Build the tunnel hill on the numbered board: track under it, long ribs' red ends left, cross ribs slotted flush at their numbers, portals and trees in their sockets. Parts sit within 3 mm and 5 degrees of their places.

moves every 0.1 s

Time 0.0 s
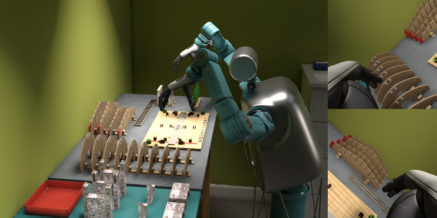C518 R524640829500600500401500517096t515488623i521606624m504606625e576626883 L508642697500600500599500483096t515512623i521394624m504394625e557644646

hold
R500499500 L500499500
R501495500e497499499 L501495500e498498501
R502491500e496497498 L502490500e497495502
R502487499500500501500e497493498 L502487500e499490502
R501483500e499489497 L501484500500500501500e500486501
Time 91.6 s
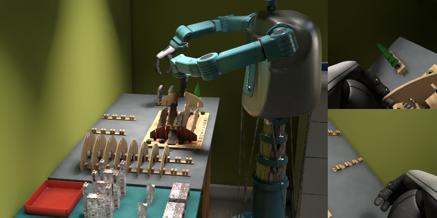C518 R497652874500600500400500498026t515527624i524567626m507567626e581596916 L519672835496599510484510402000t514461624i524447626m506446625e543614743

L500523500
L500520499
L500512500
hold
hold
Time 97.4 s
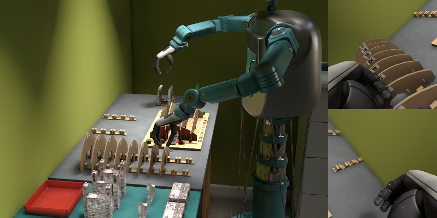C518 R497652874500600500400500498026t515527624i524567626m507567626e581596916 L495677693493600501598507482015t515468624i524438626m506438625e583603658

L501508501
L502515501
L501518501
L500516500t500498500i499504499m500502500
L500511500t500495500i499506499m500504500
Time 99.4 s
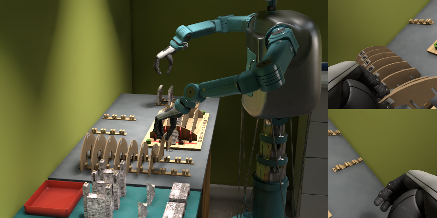C518 R497652874500600500400500498026t515527624i524567626m507567626e581596916 L496670697493600502596507475000t515461624i524447626m506446625e584600657

L505468530500518500500
L504478531500519499500
L504488532500519499500e489495504
L504495532501519500500
L504498531501519500500
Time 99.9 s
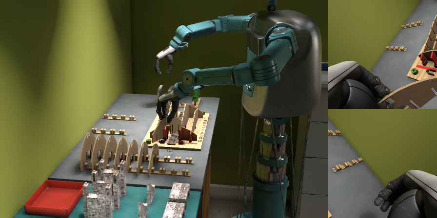C518 R497652874500600500400500498026t515527624i524567626m507567626e581596916 L499659713494600504582507444000t515461624i524447626m506446625e580597659

L504500531500519500500
L504500531500519500500
L504500531500519500500
L504500532500519500500
L504500532500518500500
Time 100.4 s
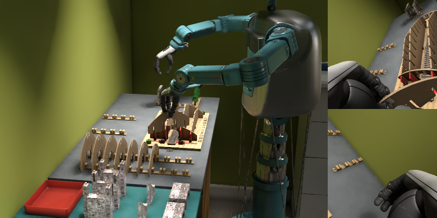C518 R497652874500600500400500498026t515527624i524567626m507567626e581596916 L501659730496600505558507419000t515461624i524447626m506446625e571600664

L505500531500518500500
L505500531500519500500e480503515
L504500531500519500500
L504500531500519499500
L504499532501518499500
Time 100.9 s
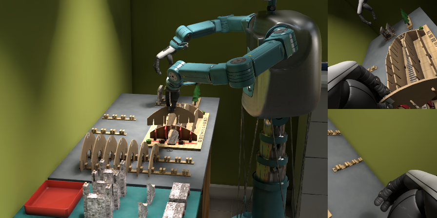C518 R497652874500600500400500498026t515527624i524567626m507567626e581596916 L504659747498600506527507404000t515461624i524447626m506446625e561602673

L504500532500518500500
L504500531500519501500
L504499531500519500500
L504500530500518500500
L503501525500514500500e484501523
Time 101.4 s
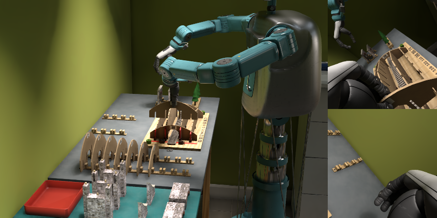C518 R497652874500600500400500498026t515527624i524567626m507567626e581596916 L507659763500600507492507401000t515461624i524447626m506446625e551606686

L503503518500510500500t502490497i498506498m500504498e488499518
L501504509500506500500e494501511
L500504503
L500504500
L500503500
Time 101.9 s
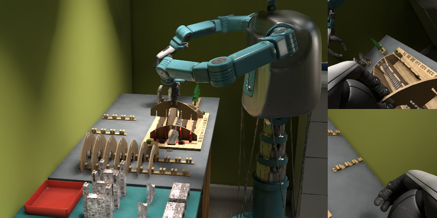C518 R497652874500600500400500498026t515527624i524567626m507567626e581596916 L507661768501600507482507402000t515461624i524447626m506446625e548606691

hold
hold
hold
L500503500501498498500
L500506500501496496500
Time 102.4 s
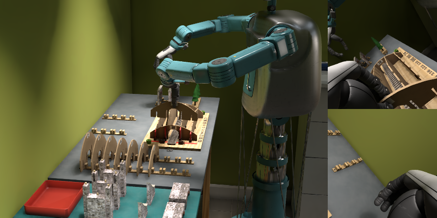C518 R497652874500600500400500498026t515527624i524567626m507567626e581596916 L507662768503600508485508402000t515461624i524447626m506446625e548607691

L500511500501497496500
L500515500
L500518500
L500519500
L500520500
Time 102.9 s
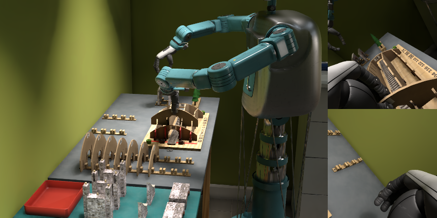C518 R497652874500600500400500498026t515527624i524567626m507567626e581596916 L508671768506599508487509401000t515461624i524447626m507446625e549611693

L500520500
L500518500
L500516500
L500510500
hold
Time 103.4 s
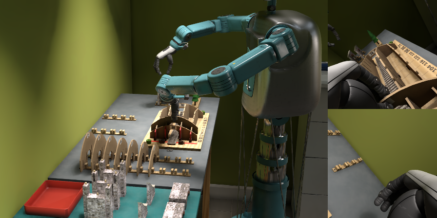C518 R497652874500600500400500498026t515527624i524567626m507567626e581596916 L508678768505600508487509401000t515461624i524447626m507446625e550616695

hold
hold
L500505500
L500510500
L500512500
L500510500
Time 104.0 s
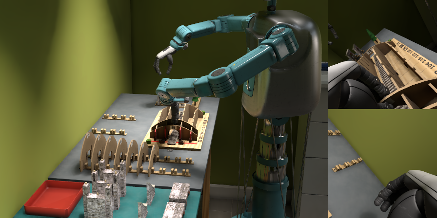C518 R497652874500600500400500498026t515527624i524567626m507567626e581596916 L508682768505600508487509401000t515461624i524447626m507446625e550618696

L500507499
hold
hold
L500500500t501493498i499505498m500503499
Lt500498499i500502499m500501499e498496499
L500499500t500501500i500499500m500499500
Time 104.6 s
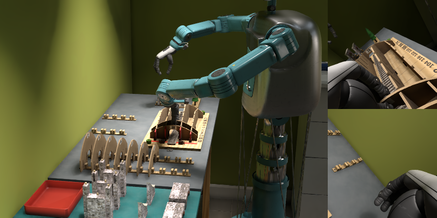C518 R497652874500600500400500498026t515527624i524567626m507567626e581596916 L508683768505600508487509401000t515462625i524447626m507446625e550618696

L500497500t500501500i500498500m500498500
L500491500t500501500i500498500m500498500
L500485500t500502500i500497500m500497500
L500478500t500506500i500493500m500495500
L499473499500499500500t500505500m500495500
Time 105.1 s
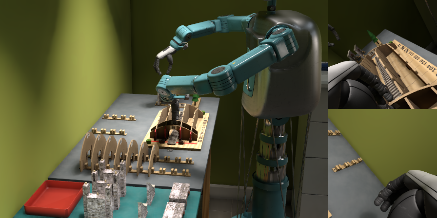C518 R497652874500600500400500498026t515527624i524567626m507567626e581596916 L508677768505600508487509401007t515465625i524443626m507442625e549615694

L496476490499494500500
L494484480499488500500
L493492473500484500500
L492499470500483500500
L492503469500482500500e515493477
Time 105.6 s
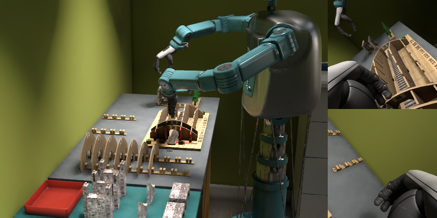C518 R497652874500600500400500498026t515527624i524567626m507567626e581596916 L504670758503600508508508401015t515468625i524438626m507438625e554610684

L491503469500482500500
L491502469500482500500
L492503470499482500500
L491503469499481501500
L491503469499481501500
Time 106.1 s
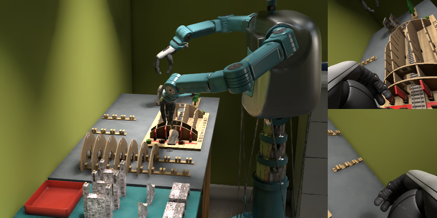C518 R497652874500600500400500498026t515527624i524567626m507567626e581596916 L499671742500600508541507409015t515468625i524438626m507438625e562607673

L491503469499482500500
L492503470499482500500
L491503470499482501500
L491502470500482501500
L491502469500482501500e509493491
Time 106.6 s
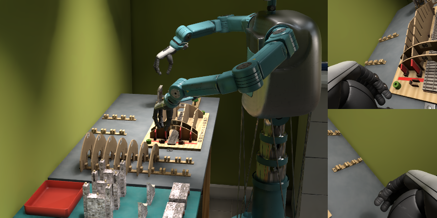C518 R497652874500600500400500498026t515527624i524567626m507567626e581596916 L494673725497600506569507428015t515468625i524438626m507438625e569605667

L491503469499482500500
L491502470499482500500
L491503470499482500500
L491503469499481501500
L491503469499481501500
